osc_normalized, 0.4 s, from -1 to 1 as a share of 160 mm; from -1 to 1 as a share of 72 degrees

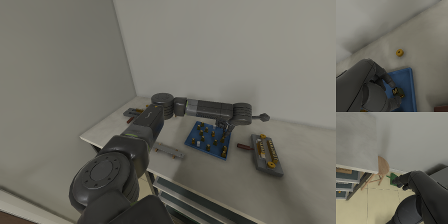R 321 -389 241, 0 0 -100, 100 0 0, 96, tips 15 -12 123, 21 106 124, 4 106 125, -13 107 122, -28 104 102. L 567 276 41, -1 0 -100, -67 -74 0, 9, tips 15 -29 124, 15 -64 126, 6 -43 74, -10 -40 66, -21 -39 60. Base. Head 56 32. Camera 85 73 502, 43 70 -57, 82 -57 -7

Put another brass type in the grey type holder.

[0.000, 0.000, 0.000, 0.000, 0.000, 0.000, -1.00, 0.000, 0.000, 0.000, 0.000, 0.000, 0.000, 0.000, 0.000, 0.000, 0.000, 0.000, 0.000, 0.000, 0.000, 0.000, -0.002, -0.002, -0.032, 0.000, 0.000, 0.000, 0.81, 0.000, 0.000, 0.000, 0.000, 0.000, 0.000, 0.000, 0.000, 0.000, 0.000, 0.000, 0.000, 0.000, 0.000, 0.000, 0.000, 0.000, 0.000, 0.000, 0.000]
